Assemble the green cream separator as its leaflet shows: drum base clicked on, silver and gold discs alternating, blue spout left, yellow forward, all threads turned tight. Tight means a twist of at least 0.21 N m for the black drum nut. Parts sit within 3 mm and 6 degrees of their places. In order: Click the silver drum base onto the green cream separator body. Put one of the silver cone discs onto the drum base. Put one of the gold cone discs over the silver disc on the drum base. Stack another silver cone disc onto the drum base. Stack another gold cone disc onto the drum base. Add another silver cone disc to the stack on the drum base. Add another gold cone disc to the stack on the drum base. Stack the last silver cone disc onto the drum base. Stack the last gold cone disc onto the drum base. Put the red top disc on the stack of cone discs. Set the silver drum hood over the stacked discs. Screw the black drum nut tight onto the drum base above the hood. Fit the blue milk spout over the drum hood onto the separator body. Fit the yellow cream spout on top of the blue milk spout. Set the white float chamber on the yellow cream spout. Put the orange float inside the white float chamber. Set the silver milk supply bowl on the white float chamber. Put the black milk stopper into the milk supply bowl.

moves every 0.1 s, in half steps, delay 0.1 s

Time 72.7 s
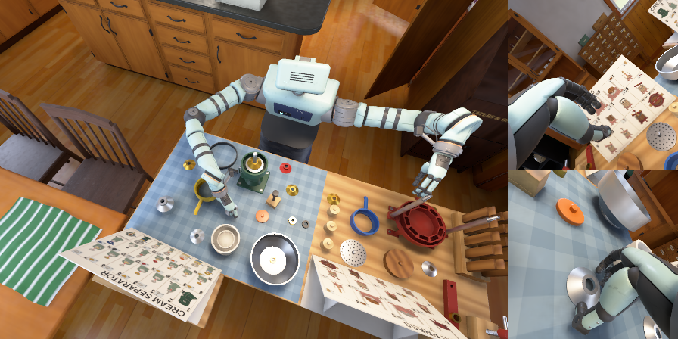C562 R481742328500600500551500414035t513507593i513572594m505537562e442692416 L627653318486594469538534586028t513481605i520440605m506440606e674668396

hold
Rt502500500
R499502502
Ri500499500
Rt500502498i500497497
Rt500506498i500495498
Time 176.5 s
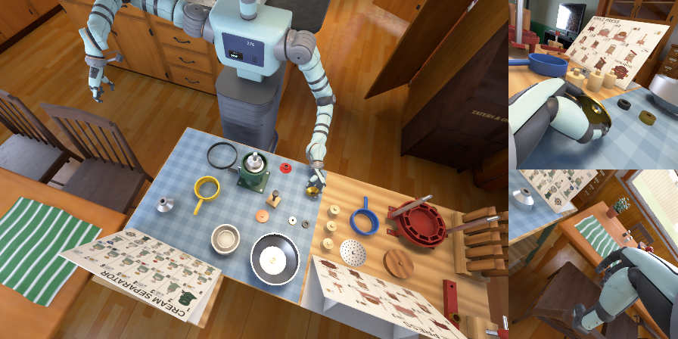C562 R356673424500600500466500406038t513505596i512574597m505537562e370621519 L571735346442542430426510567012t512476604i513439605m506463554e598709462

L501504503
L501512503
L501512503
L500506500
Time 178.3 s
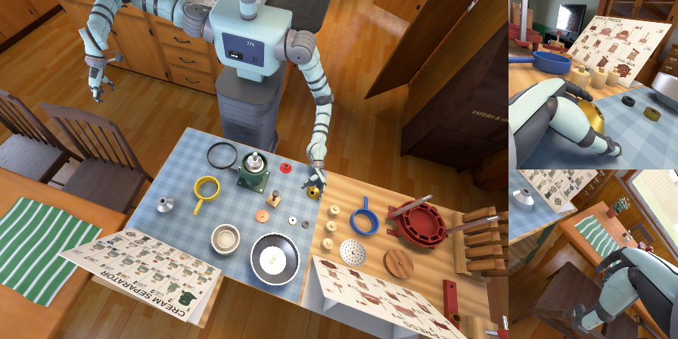C562 R356673424500600500466500406038t513505596i512574597m505537562e370621519 L573737348442542430426511567051t513504605i513417605m505464563e597710465

L510496514
L510496514
L512496515
L514496516
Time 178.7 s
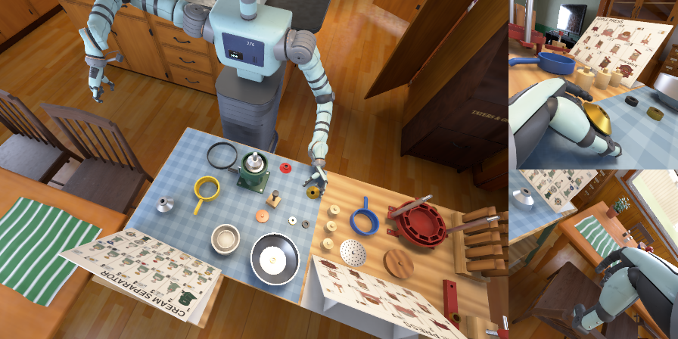C562 R356673424500600500466500406038t513505596i512574597m505537562e370621519 L575737351442542430426511567051t513504605i513417605m505464563e598710468

L514494518
L514492518
L514484516
L514478516
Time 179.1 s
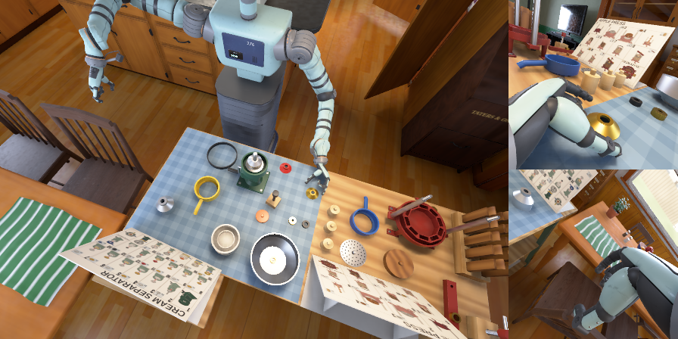C562 R356673424500600500466500406038t513505596i512574597m505537562e370621519 L577736354442542430426511567051t513504605i513417605m505464563e600708471

L510472514
L507470511e527478505
L503478507e519484500
Le506496499
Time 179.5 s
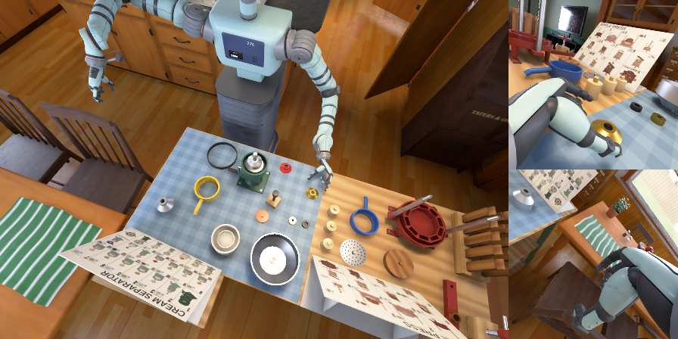C562 R356673424500600500466500406038t513505596i512574597m505537562e370621519 L580731357442542430426511567051t513504605i513417605m505464563e605705474

hold
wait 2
Lt500501500i500499500
Lt499503500i500497500
Lt499505499i500496499
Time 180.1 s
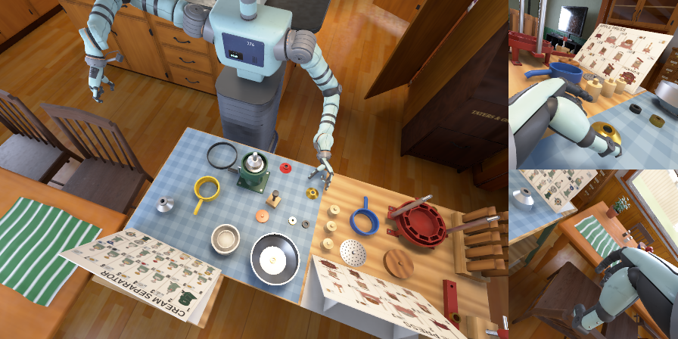C562 R356673424500600500466500406038t513505596i512574597m505537562e370622519 L580730357442542430426511567052t513505605i513416605m505464563e606704474

Lt500505499i500496499
hold
hold
hold
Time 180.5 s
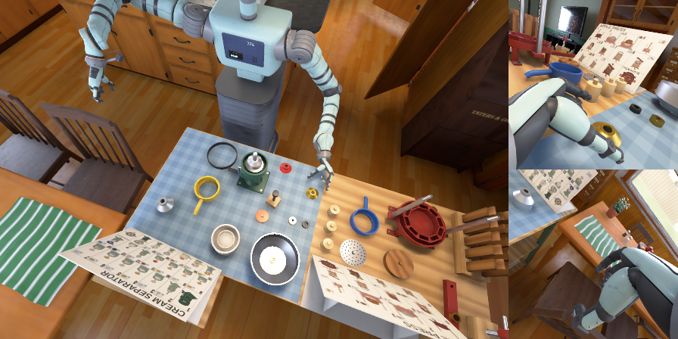C562 R356673424500600500466500406038t513505596i512574597m505537562e370622519 L580730357442542430426511567059t513510603i513412604m505464563e606704474

hold
L500494496510508492500t500498501i500503501
L498490492520518484500t500493501i500508501
L496490491523522479500t500490498i500511496
L496492491524522477500t500488494i500512491
